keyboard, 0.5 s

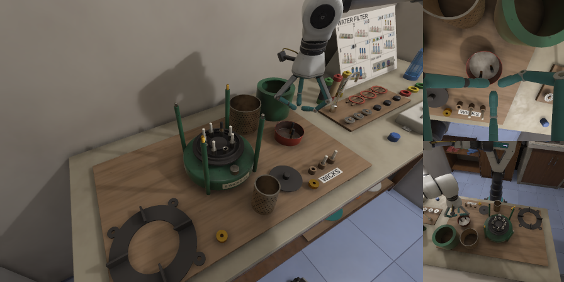R 260 410 549, 7 100 5, 96 -8 25, 17, tips 0 -15 168, 13 8 168, -12 7 167. Camera 1322, -3 69 72, 100 5 0

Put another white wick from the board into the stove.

> d32 f13 s92 k1 q3 j2
